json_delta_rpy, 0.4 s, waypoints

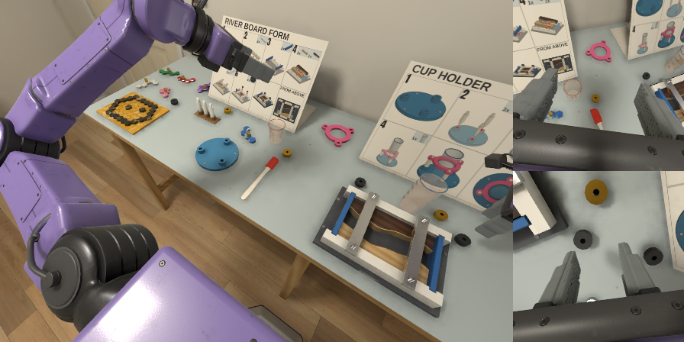R 593 -272 81, 0 -1 -100, 98 -20 0, 48. L 503 313 319, 72 -40 -57, -48 -88 0, 94. Base. Head 34 52. Camera 113 43 545, 51 35 -78, 56 -83 0

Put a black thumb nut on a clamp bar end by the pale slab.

{"right": {"position": {"x": -19.8, "y": 6.4, "z": -13.0}, "rotation": {"roll": 0.2, "pitch": 0.1, "yaw": 21.1}}, "left": {"position": {"x": 0.0, "y": 0.2, "z": -0.1}}}
